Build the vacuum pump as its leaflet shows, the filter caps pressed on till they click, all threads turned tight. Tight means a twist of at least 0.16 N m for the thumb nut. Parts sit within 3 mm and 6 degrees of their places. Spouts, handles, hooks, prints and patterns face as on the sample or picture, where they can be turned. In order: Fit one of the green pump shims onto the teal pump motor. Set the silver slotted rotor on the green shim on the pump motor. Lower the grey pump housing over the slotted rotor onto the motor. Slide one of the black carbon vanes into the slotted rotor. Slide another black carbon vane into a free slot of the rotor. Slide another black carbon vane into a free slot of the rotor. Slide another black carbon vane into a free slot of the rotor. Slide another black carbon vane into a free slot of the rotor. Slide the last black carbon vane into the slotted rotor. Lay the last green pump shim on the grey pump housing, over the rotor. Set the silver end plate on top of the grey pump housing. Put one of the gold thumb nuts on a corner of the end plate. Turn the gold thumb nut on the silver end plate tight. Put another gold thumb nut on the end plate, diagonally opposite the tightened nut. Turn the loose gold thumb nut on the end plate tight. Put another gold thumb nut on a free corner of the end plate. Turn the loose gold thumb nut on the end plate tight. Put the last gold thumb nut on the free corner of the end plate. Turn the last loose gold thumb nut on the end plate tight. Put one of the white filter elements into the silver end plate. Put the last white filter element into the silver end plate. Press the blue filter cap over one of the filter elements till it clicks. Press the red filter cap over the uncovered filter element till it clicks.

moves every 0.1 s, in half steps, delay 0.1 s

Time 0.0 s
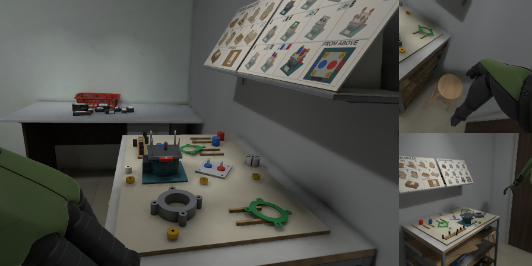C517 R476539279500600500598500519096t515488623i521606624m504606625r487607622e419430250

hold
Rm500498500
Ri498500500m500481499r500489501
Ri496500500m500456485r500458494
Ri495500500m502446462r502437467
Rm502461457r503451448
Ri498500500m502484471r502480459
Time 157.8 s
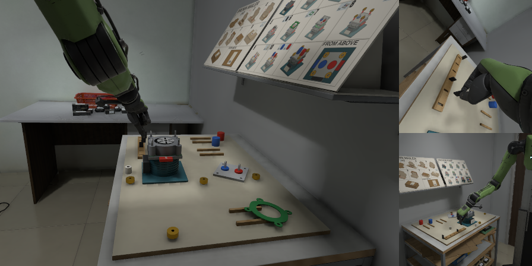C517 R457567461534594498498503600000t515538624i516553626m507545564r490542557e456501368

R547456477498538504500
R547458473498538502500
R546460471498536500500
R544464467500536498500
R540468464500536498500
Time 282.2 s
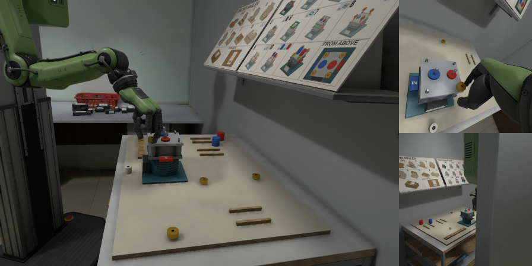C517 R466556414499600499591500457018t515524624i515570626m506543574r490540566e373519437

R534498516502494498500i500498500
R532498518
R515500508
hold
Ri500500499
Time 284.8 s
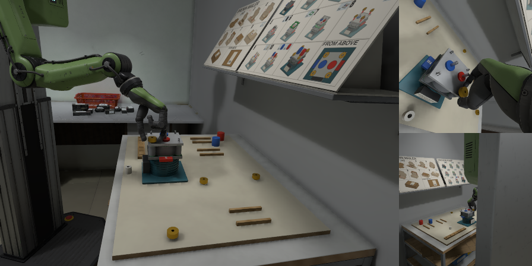C517 R471556417504593464599500512017t515524624i515569626m506543574r490540566e375520443

hold
Rt500504500i500494500
Rt500505500
Rt500505500i500493500
R502500500t500505500i500498499
R502500500502502500500t500504499i501493498
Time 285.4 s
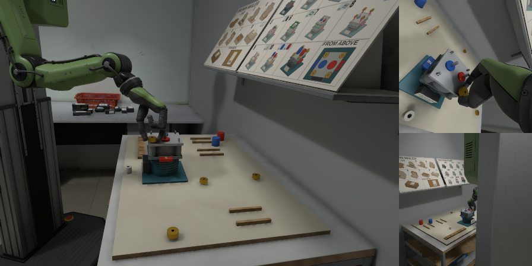C517 R471556417504593464599500512011t515528625i515565626m506543574r490540566e375520443

Rt501513496i502485495m500500497r500500498
R500500500506508501500t502520493i504478493r500500497
R500498498512516499500t502522493i504478492m500500497r500500497
R500498498518524500500t502521493m500500497r500500497
R500498496522528500500t501514496i501485495m500500497r500500497
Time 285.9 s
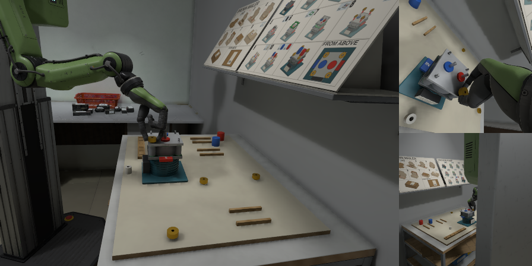C517 R471556417501595470600499503009t515529624i516563626m506544571r490540563e376519442

R500498496522530499500t502512497i501487496m500500497r500500497
R500498496520530498500t503513496i502486495m500500497r500500497
R498498496521530496500t504514496m500500497r500501497
R498498496521532496500t505516495i502484495m500500497
R496498496519530494500t507519494i503483494m500500497r500501498
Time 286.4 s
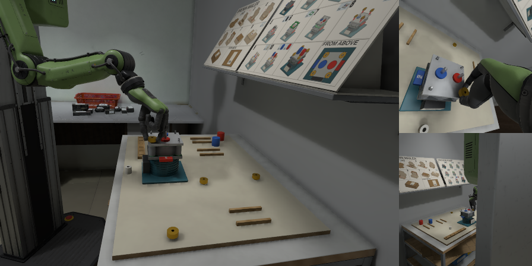C517 R472556416498600493596500471009t511529624i516562625m506544566r490541558e378518440

R496498496519530492500t508521493i503481493r500501498
R496498496519530492500i503480493m500501498r500501499
R496500496519530492500t509520493r500502499
R496500496519530490500t510520493
R494500495517530488500
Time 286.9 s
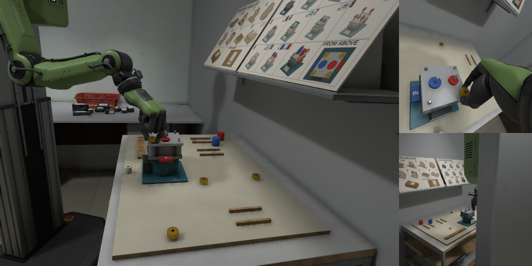C517 R472556416505600508585500448008t510530623i517562625m506545563r490543556e376518439

R494500497518530486500
R494500497518530486500t512520493
R494500497518528484500
R494502497518526482500
R494500497516524484500
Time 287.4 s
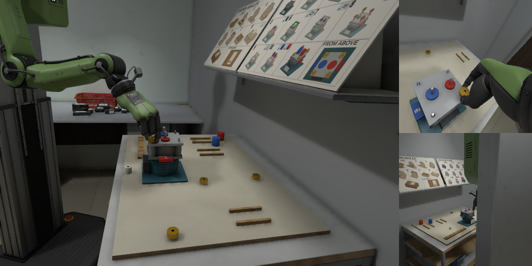C517 R471556416523595521568500427008t511531623i517562626m506545563r490544555e370520438

R494500497514518485500t513519494
R496500500507510491500
hold
Rt514519494
hold
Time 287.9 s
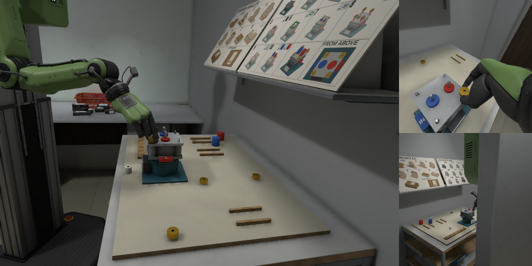C517 R471556416534590526560500420008t512531623i517563626m506545563r490544555e367521438

Rt511515496i501484495
Rt503505499i500494499
R500500502t499499500i500501500
Rt500498500i500502500
R500500500t501497500i500502499
R500498500493492509500t501496500i500503500
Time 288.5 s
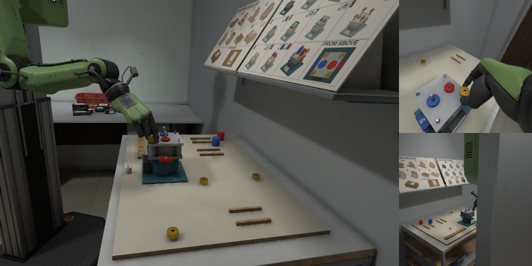C517 R471556416534590526560500420011t511529623i517566626m506545563r490544555e367521438

R502498500486480517500t502496500i499505499m500499505r500498504
R504498500482476520500t503497501m500498507r500499505
R506498501482474518500i499501500m500498507r500499505
R506498503482472516500m500500506r500499505
R504498504482472514500i499499500m500501504r500499505
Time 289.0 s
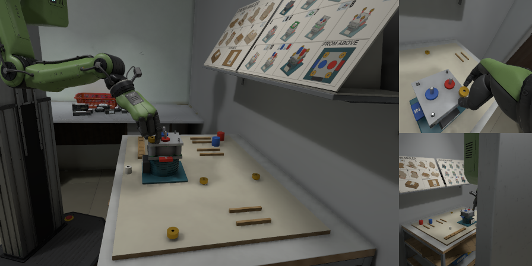C517 R471556416516597517574500433017t514525624i516570626m506542570r490542561e373519438

R502498504482472514500t501500500m500500502r500499504
R502498502483470512500m500501502
R504498502481470510500r500499501
R504500504483472508500
R502500504485474508500
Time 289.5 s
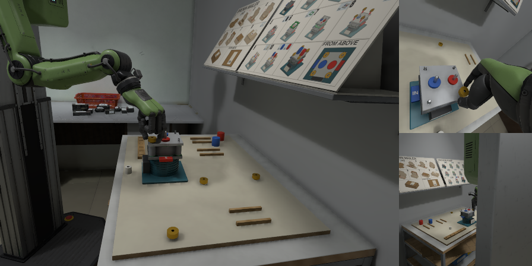C517 R471556416501600501591500459017t515525624i515570625m506544574r490540566e377518439

R500500504487478507500
R500500502492488503500
R500500500498496500500
hold
hold
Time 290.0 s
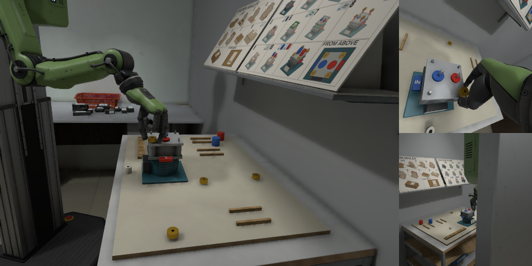C517 R471556416498600494595500468017t515525624i515570625m506544574r490540566e378518440

hold
Rt500504500i500495500
Rt500505500
Rt500505500i500494500
Rt500505500i500499500
Rt501505498i501494498
Rt501514496i502484495m500500497r500500498
R500500500506508497500t502523491i504475490r500500497
